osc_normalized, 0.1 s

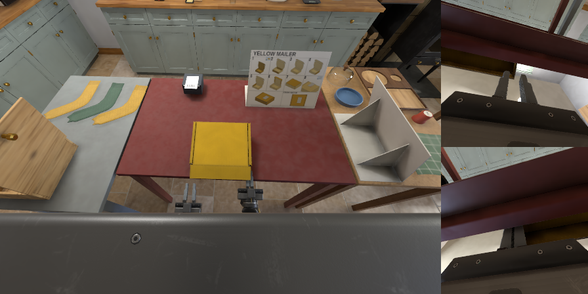R 396 -138 18, 98 -4 18, 4 100 0, 2. L 337 138 10, 99 -2 15, 2 100 -1, 23. Base. Head 0 60. Camera 116 0 755, 50 0 -87, 0 -100 0

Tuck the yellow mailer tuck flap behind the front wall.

[0.000, 0.000, 0.000, 0.000, 0.000, 0.000, 0.93, -0.032, -0.030, 0.032, 0.007, 0.074, 0.001, 0.59, 0.000, 0.000, 0.000, 0.000, 0.000]
